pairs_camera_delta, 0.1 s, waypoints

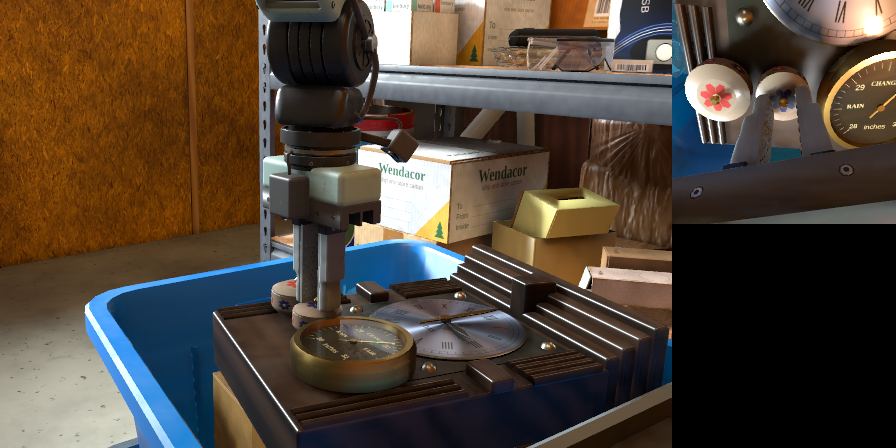R -16 63 660, -2 97 24, 65 19 -73, 20. Camera 877, 2 -97 -24

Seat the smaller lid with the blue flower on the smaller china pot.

position x=+0 y=-10 z=-2 rotation rx=+0.7 ry=+0.3 rz=-0.7 grip=+21
